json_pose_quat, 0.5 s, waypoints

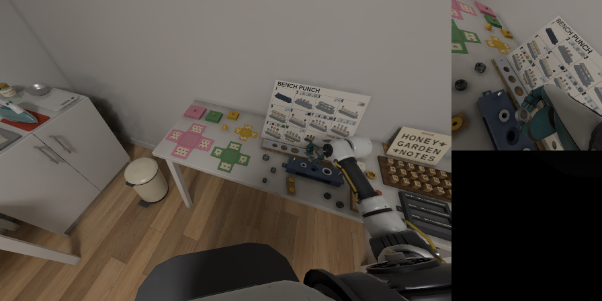R 481 -482 885, 3 0 -100, 100 1 3, 25, tips 15 27 124, 24 68 125, 6 66 125, -11 43 56, -22 42 50. Base. Camera 70 -19 1517, 63 -10 -77, -17 -99 0
{"arm": {"position": [0.481, -0.482, 0.885], "rotation": [0.011, 0.705, 0.709, 0.009], "gripper": 0.025, "thumb": [0.015, 0.027, 0.124], "index": [0.024, 0.068, 0.125], "middle": [0.006, 0.066, 0.125], "ring": [-0.011, 0.043, 0.056], "little": [-0.022, 0.042, 0.050]}, "base": [0.000, 0.000, 0.000]}

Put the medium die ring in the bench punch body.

{"arm": {"position": [0.446, -0.492, 0.863], "rotation": [0.011, 0.763, 0.646, 0.009], "gripper": 0.011, "thumb": [0.017, 0.040, 0.120], "index": [0.023, 0.061, 0.124], "middle": [0.006, 0.061, 0.123], "ring": [-0.011, 0.044, 0.055]}}
